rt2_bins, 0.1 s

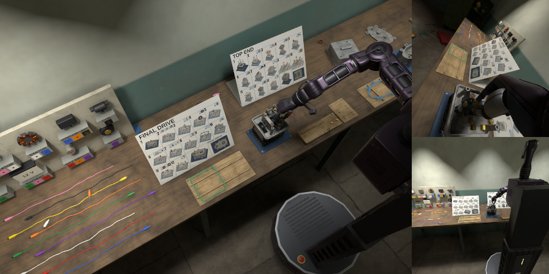R 453 92 224, 0 -1 -100, 44 90 0, 2, tips 13 30 105, 13 51 105, 6 38 53, -9 36 47, -18 35 43. Base. Camera -44 699 1407, 44 -20 -88, -49 -87 -5

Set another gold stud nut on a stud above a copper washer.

0 132 137 125 128 128 134 255 128 128 128 128 128 128 128 128 128 128 128 128 128 128 128 128 128 128
